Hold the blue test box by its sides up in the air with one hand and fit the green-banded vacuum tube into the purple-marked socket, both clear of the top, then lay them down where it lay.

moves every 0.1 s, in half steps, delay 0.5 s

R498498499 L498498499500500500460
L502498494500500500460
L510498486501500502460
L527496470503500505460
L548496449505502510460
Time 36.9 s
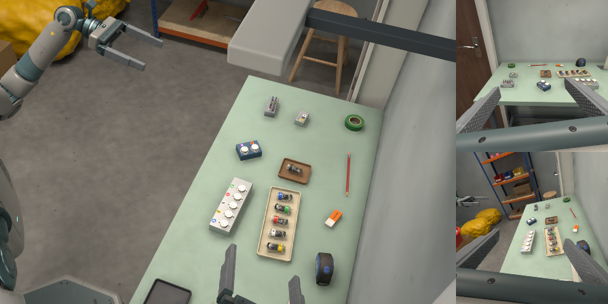C549 R525699348508535593588542477128e457714243 L455715523592525471473487405128e336752509

L569494428506502514485
L584496410510502517500e579476537
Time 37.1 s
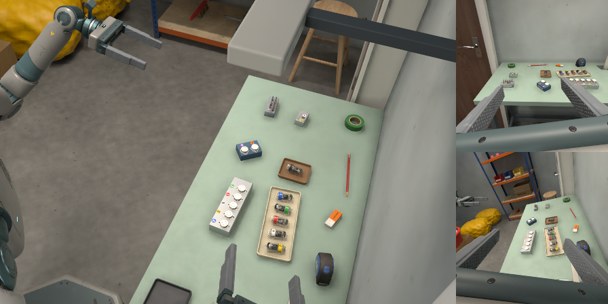C549 R525699348508536593588542477128e457713243 L455715523592525471473487405088e336752509

L593500400511502520500e601478533
L597504395511502520500
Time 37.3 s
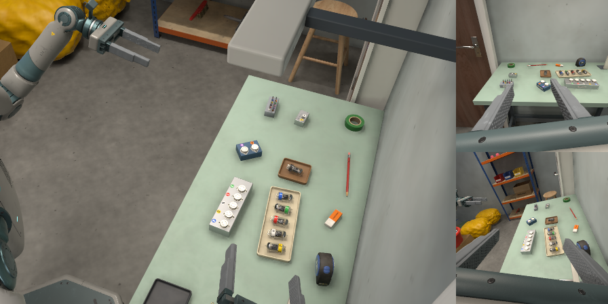C549 R525699348508536593588542477128e457713243 L456716522592526471473487404060e336752510

L598510393511502520500
L598516393511502520500
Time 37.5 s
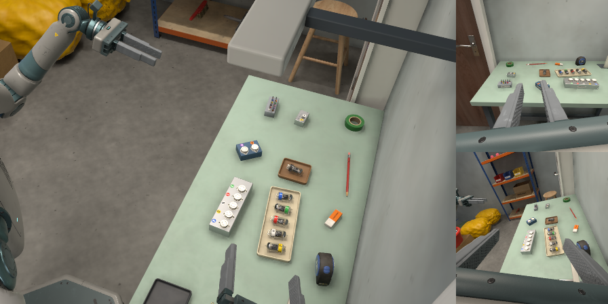C549 R525699348508536593588542477128e457713243 L460715518591528471473488404033e338751511

L598522393511502520500
L600526393509502519500
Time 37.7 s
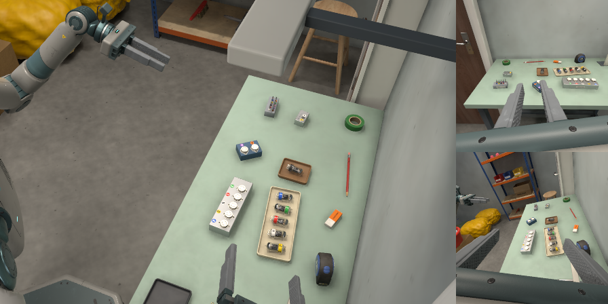C549 R525699348508536593588542476128e457713243 L467715511589534471473489404033e343749514

L599532395509502519500e650496462
L597536395511502520500e647496451
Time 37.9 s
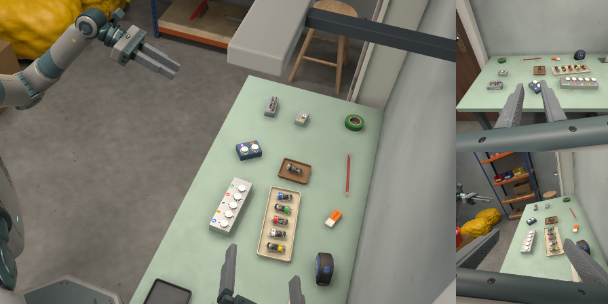C549 R525699348508536593588542476128e457713243 L477716501587541472473490404033e357746517

R496498501 L595542396511504520500
L594546398511504520500
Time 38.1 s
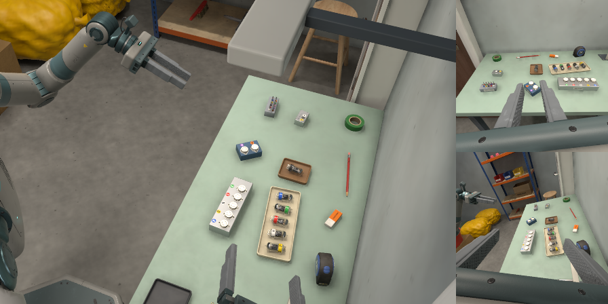C549 R525699348508536593588542477128e457713243 L483717495585545472473491404033e362746517

L593552400509502519500
L591558401509502519500
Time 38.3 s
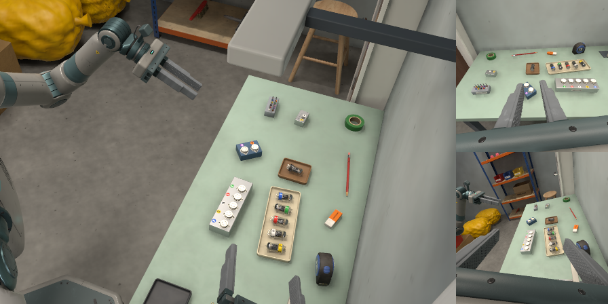C549 R525699348508536593588542476128e457713243 L491720486582550473473492404033e373745517

L589562401509502519500
L588566405511502518500
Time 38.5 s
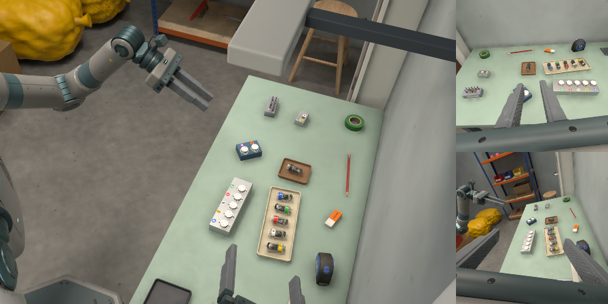C549 R525699348508536593588542477128e457713243 L501724476578557474473494404033e390745511

L587570407510502517500e593490415
L585574408510502517500e588490413
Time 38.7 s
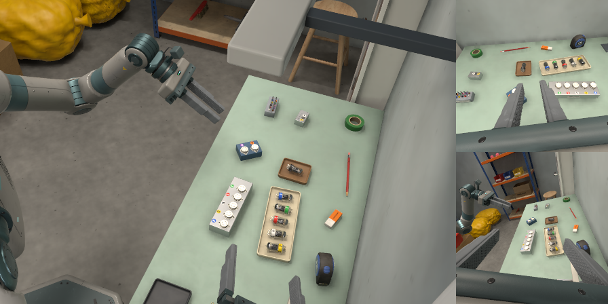C549 R525699348508536593588542477128e457713243 L507727470575561475472495404033e395744509

L585576408510502517500e582488409
L582580409510502517500
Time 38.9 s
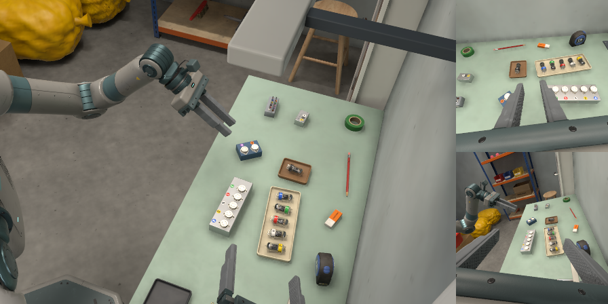C549 R525699348508536593588542477128e457713243 L516733461571566476472496404033e408743501

L577578414508502515500
L570574422508502515500
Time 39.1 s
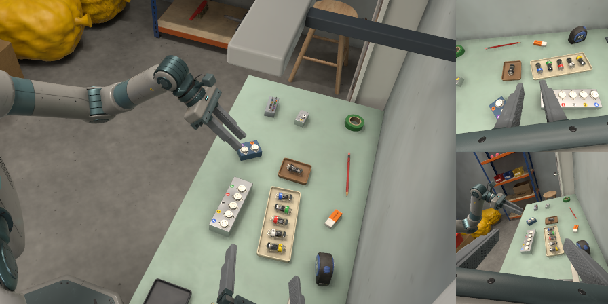C549 R525699348508536593588542477128e457713243 L521737455568570477471497404033e412743498

L557560439
L540544455504500507500
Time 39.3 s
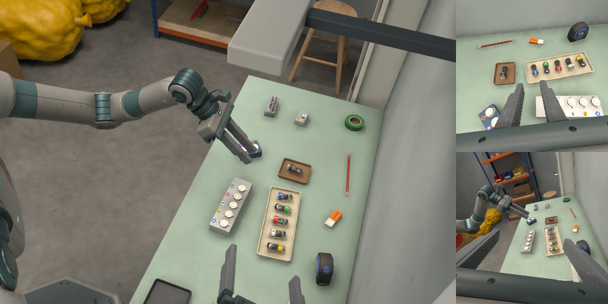C549 R525699348508536593588542477128e457713243 L530745446563574479471498404033e422741488

L524528476503500505500
L510514488
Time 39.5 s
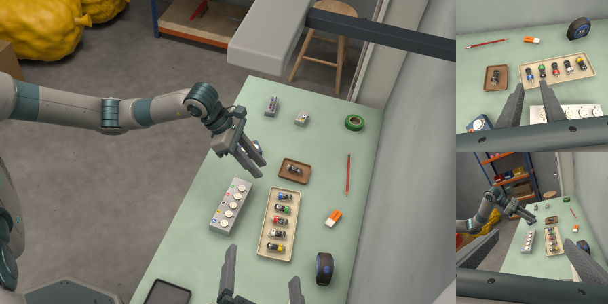C549 R525699348508536593588542477128e457713243 L537751439559578480470499405033e428740481

hold
hold
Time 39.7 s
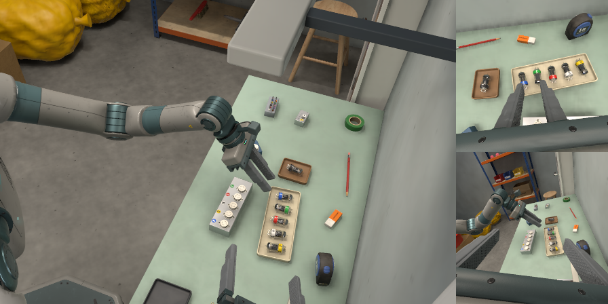C549 R525699348508536593588542477128e457713243 L542756433556581482470500405033e433738476

L498498499
hold
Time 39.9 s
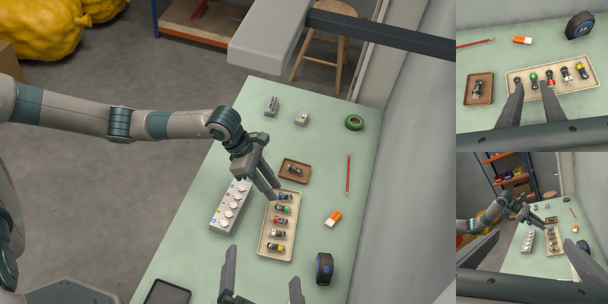C549 R525699348508536593588542477128e457713243 L545759430555582483470500405033e435737473

hold
hold
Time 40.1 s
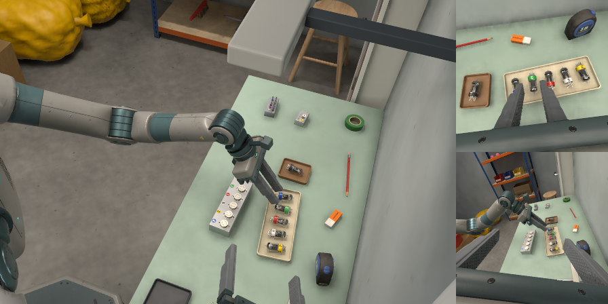C549 R525699348508536593588542477128e457713243 L545760430554582483470500405033e436737472

hold
L495496503
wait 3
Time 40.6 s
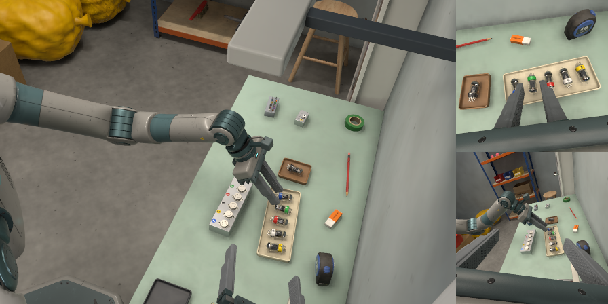C549 R525699348508535593588542477128e457713243 L546760430554582483470500405033e436737472

hold
L500504500
L502510499
L507524498
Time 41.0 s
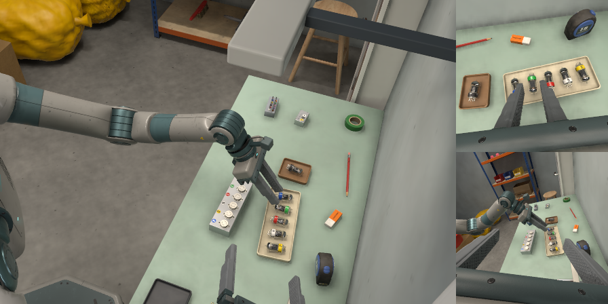C549 R525699348508535593588542477128e457713243 L545760430554582483470500405033e436737472

L511536497
L514544496501498498500
L514546496
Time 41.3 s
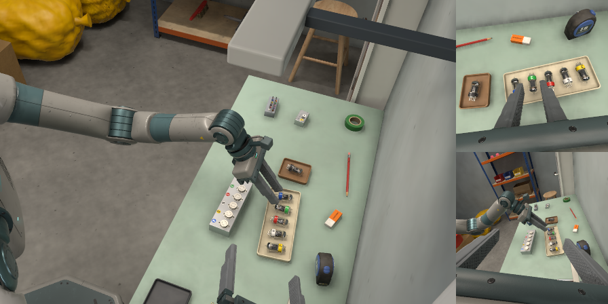C549 R525699348508535593588542477128e457713243 L545760430554582483470500405033e436737472

L514542496
L511534497
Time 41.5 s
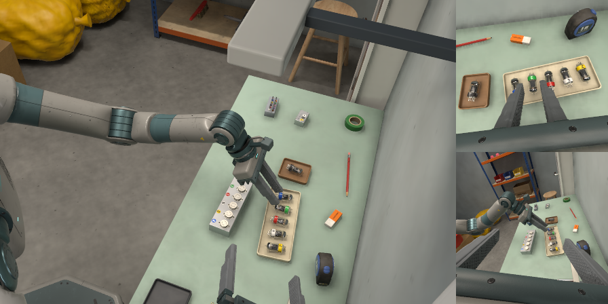C549 R525699348508535593588542477128e457713243 L546761430554582483470500405033e436737472

L507524498498500499500
L504516499e502506486
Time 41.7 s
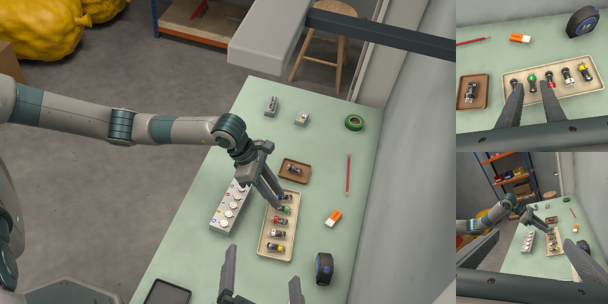C549 R525699348508535593588542477128e457713243 L547764429554582483470500405033e436737471

hold
hold
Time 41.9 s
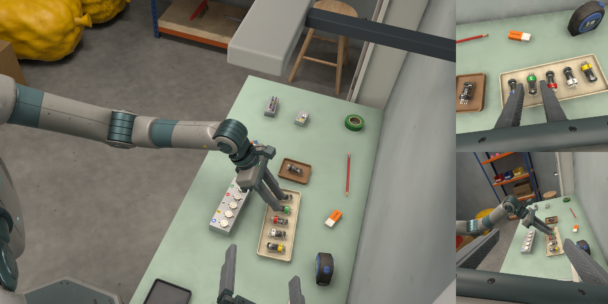C549 R525699348508535593588542477128e457713243 L549769429555582483470500404033e435739469

hold
hold
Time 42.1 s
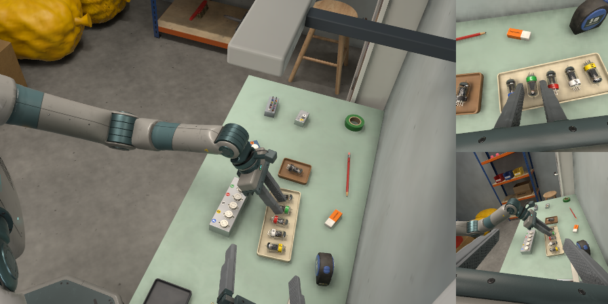C549 R525699348508535593588542477128e457713243 L549771429555582483470500404033e435739469

L498498501500500500468
hold
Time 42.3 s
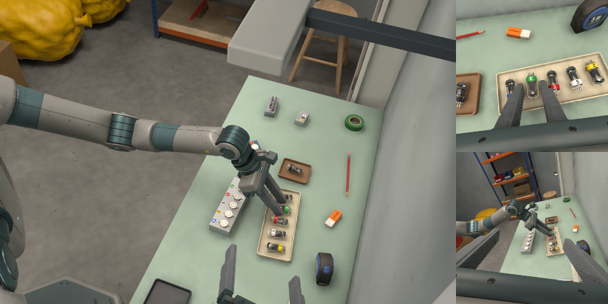C549 R525699348508536593588542477128e457713243 L550773429555582483470500405033e435740468

hold
hold
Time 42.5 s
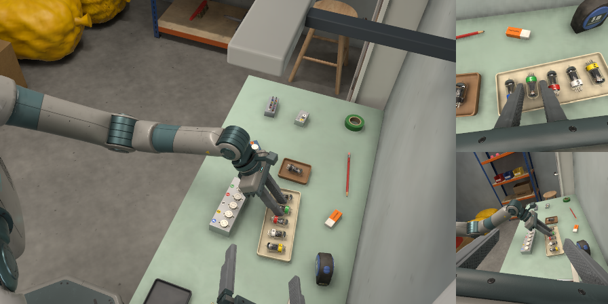C549 R525699348508535593588542477128e457713243 L550773429555582483470500405033e435740468

hold
hold
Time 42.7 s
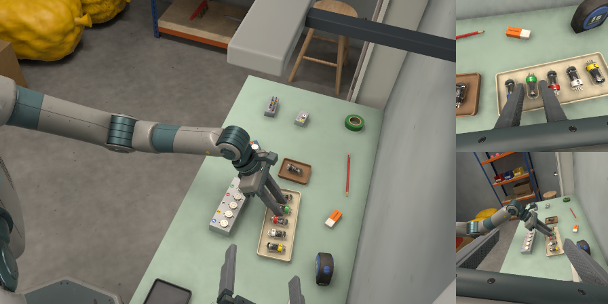C549 R525699348508535593588542477128e457713243 L550773429555582483470500405021e435740467

R496498501500500500466 L498494501
L496488501
L496472501498496501500
L495456503494494505500
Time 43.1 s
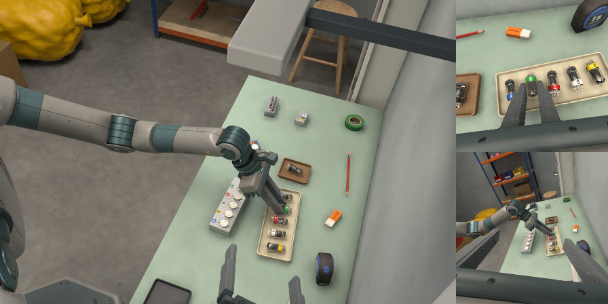C549 R525699348508535593588542477128e457713243 L550773429555582483470500405021e435740467

L490440507487488509500
R498498501 L483432514482484513500
R497502510499498498500 L474434526474478518500
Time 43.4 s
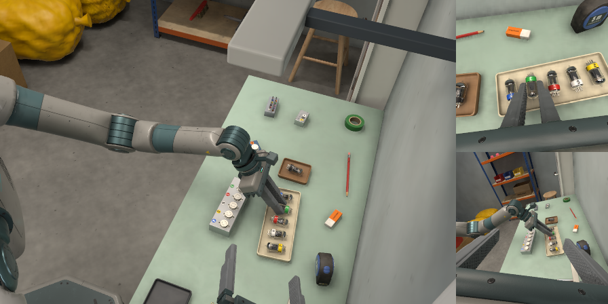C549 R525699348508535593588542477108e457714243 L550773429555582483470500405021e435740468

R497508524 L467444536469474520500
R498520549497494495500 L462452545466472524500
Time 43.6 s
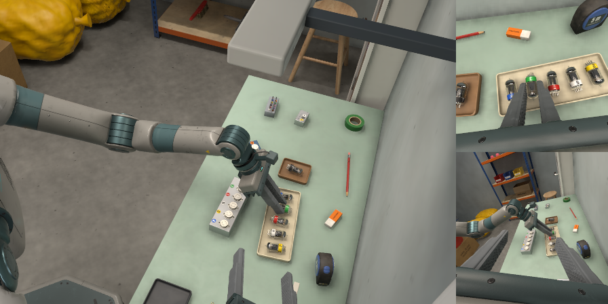C549 R525699348508535593588542477094e457714243 L550772429555582483471499404021e435740468

R501532575496490493500 L459458548466470524500
R502546602493486490500 L457462548466470525500e496496515
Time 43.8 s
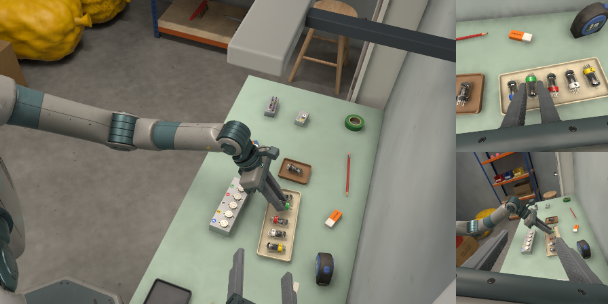C549 R525699348508535593588542477094e457714243 L550768429554582482473497404021e437738468

R503554620491484487500 L456464550466470525500
R502560632491482487500 L456464550466470525500
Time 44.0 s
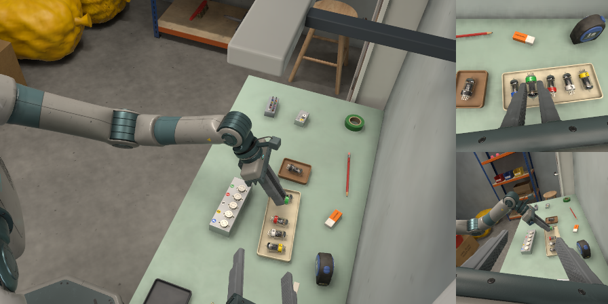C549 R525699348508536593588542477094e457714243 L548762430551583480479490403021e438736469

R500562635492482485500 L456462550466470524500
R502564638490480485500 L457462548464470523500
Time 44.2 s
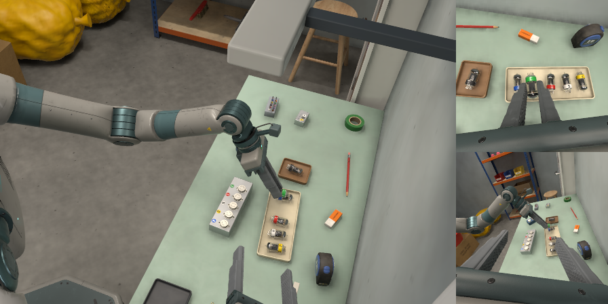C549 R525700351507536593588541477094e458713244 L545758434548584476487480403021e437735471

R502562638490480485500e573558623 L457462548464470523500e491492531
R502562638490482485500 L456462550466470525500e486488542
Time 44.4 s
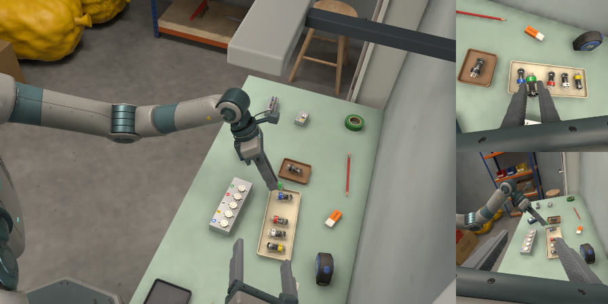C549 R526704358504537593590539480094e462714247 L542755437545585472497470405021e437735473

R501562640492482485500 L458462550466470525500e487486546
R506502500500500500500 L510508488507506496500e505500489
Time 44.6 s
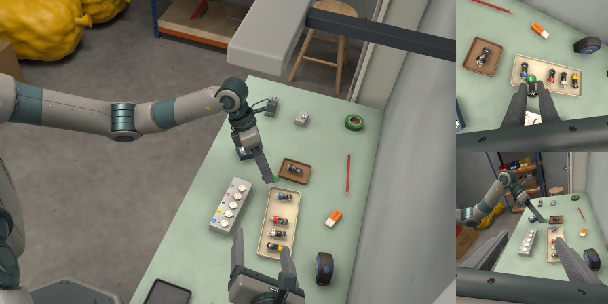C549 R526709368501539592592535483094e468717253 L539753441541585467507461408021e436735474

hold
R500500500
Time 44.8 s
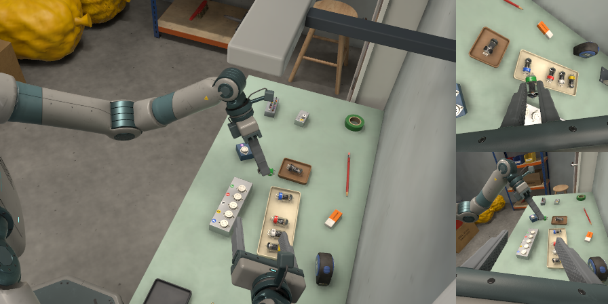C549 R527715381497542591595530489094e477723265 L535749446539584461519452415021e435735477

L510506486
hold
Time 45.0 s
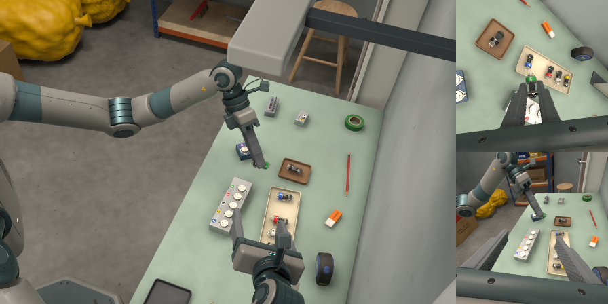C549 R526716384496543590595529490094e477723266 L532747449537583458527447420021e434734479

L501500498501502498500 E494499
R498500499 L499498498 E473497
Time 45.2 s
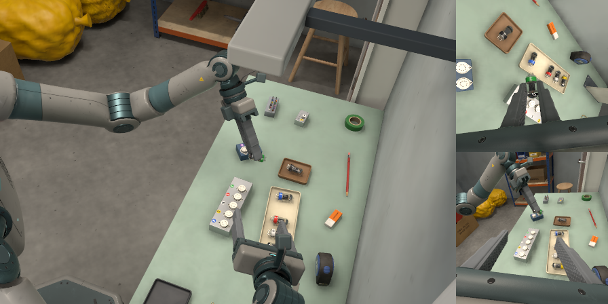C549 R527717384496543590595529490094e478723266 L531745452536582455534443425021e433734481

E442494
E415491
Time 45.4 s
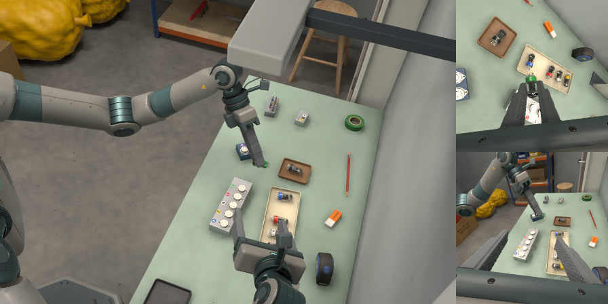C549 R527717385496543590595529491094e478724267 L533748448537583459525448418021e435734478

E406489
R498500498 E420491
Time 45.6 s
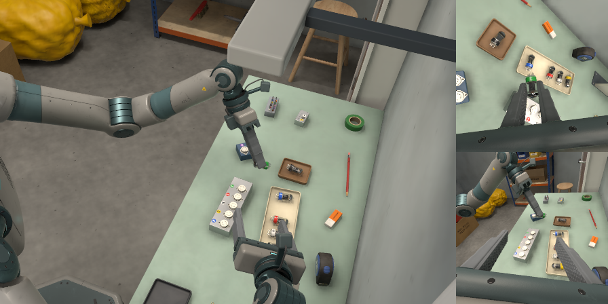C549 R527717385496544590595529490094e478724267 L534748448538583459524449418021e435734477

E450494
hold
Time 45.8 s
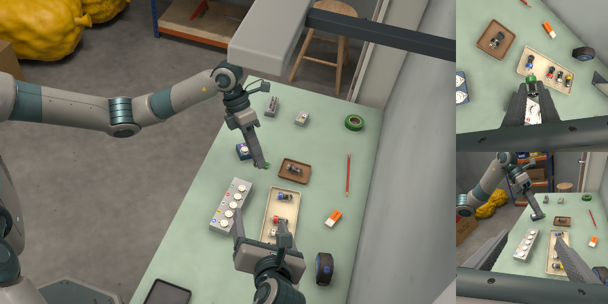C549 R527717385496544590595529490094e478724266 L534748448538583459523449417021e435735478

hold
hold
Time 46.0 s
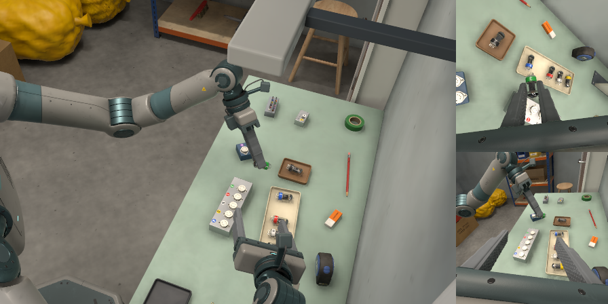C549 R527717385496544590595529490094e478724266 L534748448538583459523449417021e435735478

hold
hold
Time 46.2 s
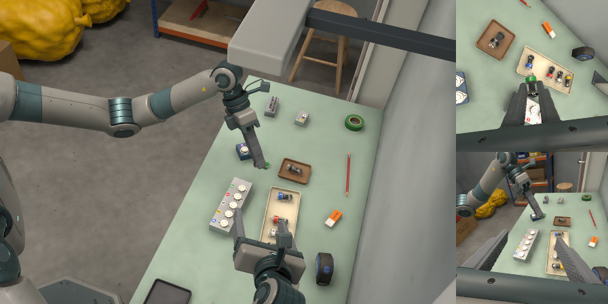C549 R527717385496543590595528490094e478724266 L534748448538583459523449417021e435735478

hold
Re504494499
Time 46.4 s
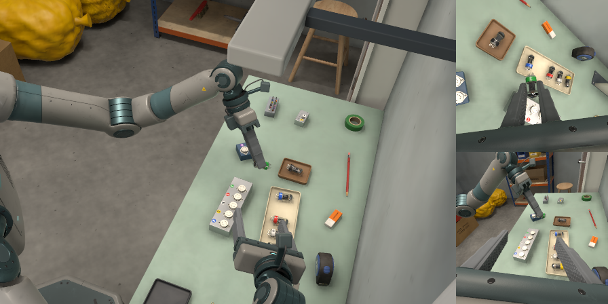C549 R527717385496543590595528490094e478724266 L534748448538583459523449417021e435735478

Re506472487
Re507450474
Re510432466
